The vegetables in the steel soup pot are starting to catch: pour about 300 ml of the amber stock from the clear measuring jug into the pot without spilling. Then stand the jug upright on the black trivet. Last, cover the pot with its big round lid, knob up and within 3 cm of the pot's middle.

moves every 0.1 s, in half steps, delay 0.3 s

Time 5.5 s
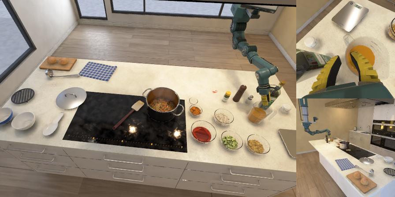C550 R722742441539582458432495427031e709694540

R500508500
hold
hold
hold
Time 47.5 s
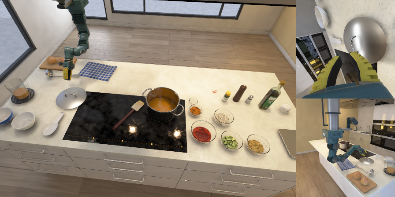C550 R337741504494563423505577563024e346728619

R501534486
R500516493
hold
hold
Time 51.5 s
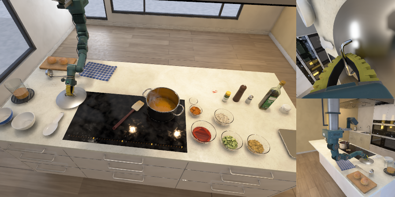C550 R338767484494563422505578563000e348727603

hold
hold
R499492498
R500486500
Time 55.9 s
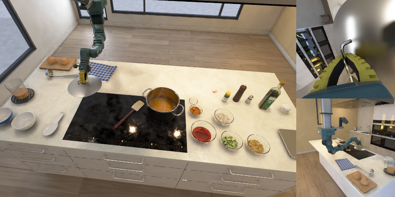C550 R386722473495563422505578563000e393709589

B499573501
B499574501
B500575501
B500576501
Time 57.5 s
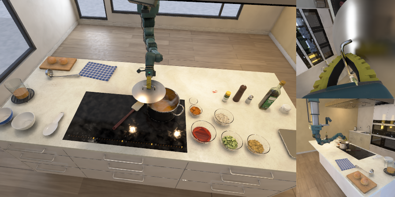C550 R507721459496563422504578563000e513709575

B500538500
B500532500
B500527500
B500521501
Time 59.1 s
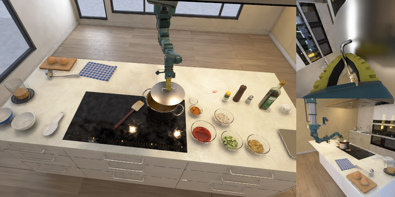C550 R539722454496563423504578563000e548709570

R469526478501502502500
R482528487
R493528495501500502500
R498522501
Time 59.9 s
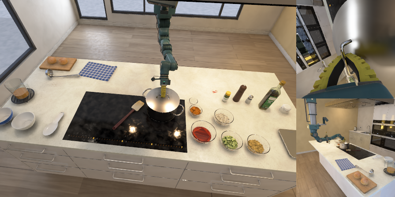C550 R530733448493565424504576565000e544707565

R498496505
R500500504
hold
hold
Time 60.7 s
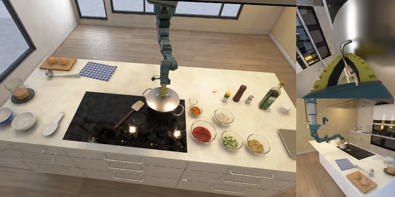C550 R530734450493565424504576565000e544710567

R499502503
R500498504
R501492511
R504484519
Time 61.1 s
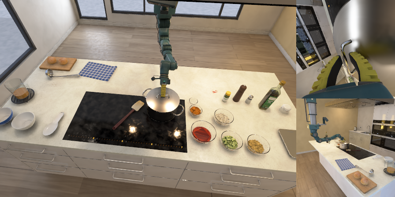C550 R530734451494565425504576565024e544710567

R504476528500500500508
R504470537
R504462544500500500525
R503456551
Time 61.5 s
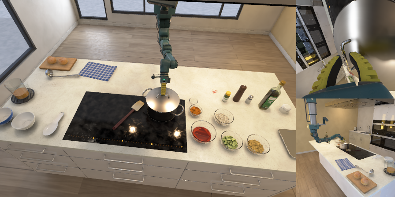C550 R531732454494565425504576565024e544711569

R504450557501500502528
R506444563
R506446561
R505454554
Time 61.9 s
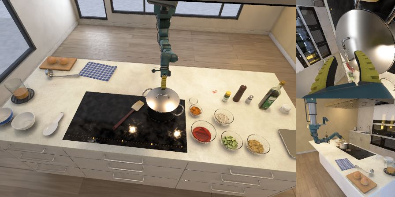C550 R531723464494565424504576565056e545714575

R505464541502500499500
R502474529
R502486515
hold
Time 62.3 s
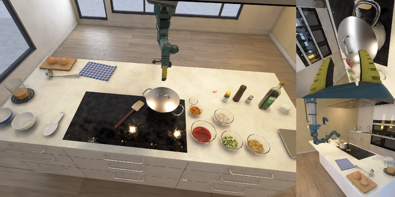C550 R533712476493565424504576565071e545715582

hold
hold
R498500501
hold
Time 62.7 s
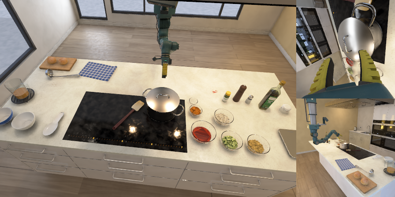C550 R533710479493565424504576565071e545715583

hold
hold
hold
hold
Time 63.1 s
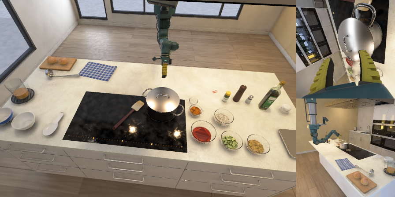C550 R533710479493565425504576565071e545715583

hold
hold
hold
hold
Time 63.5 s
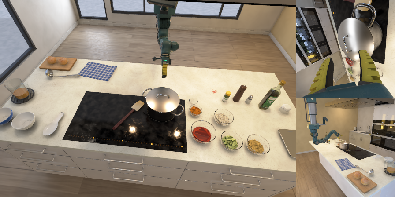C550 R533710479493565425504576565071e545715583

hold
hold
hold
hold
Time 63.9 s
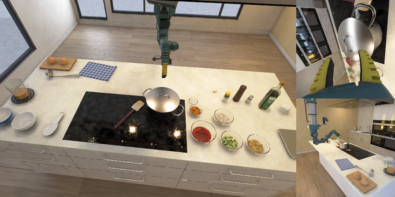C550 R533710479493565425504576565071e545715583

done
